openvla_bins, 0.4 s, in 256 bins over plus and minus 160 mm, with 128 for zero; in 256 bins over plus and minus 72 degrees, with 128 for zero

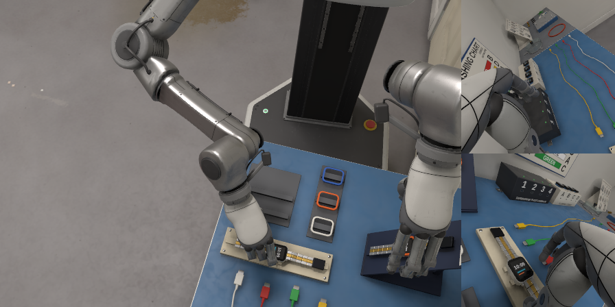R 73 201 1155, 19 55 81, 31 75 -58, 38, tips 13 12 130, 17 86 128, 7 47 80, -11 43 71. L 262 118 825, 1 48 88, 17 -87 47, 104, tips 9 10 133, 25 -112 135, 6 -113 135, -11 -113 131. Camera 1155, -1 -48 -88

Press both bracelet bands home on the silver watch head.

138 130 127 116 90 100 74 129 131 128 128 125 128 128 128 128 128 128 128 128 128 128 128 128 128 255 128 128 128 128 128 128 128 128 128 128 128 128
